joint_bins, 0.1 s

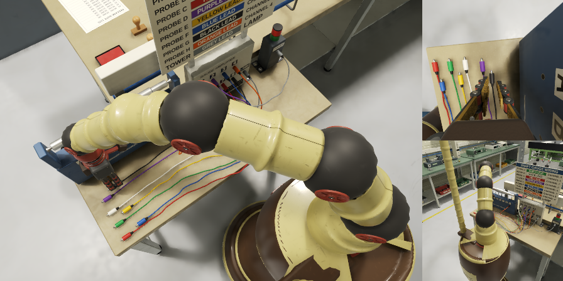R joints -39 40 30 67 8 46 -55, 539 442 43, -10 5 -99, 99 -3 -10, 19. Torso joints 258. Camera 146 345 986, 32 -25 -92, -58 -81 2

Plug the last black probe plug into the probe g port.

128 129 129 127 129 127 128 37 128
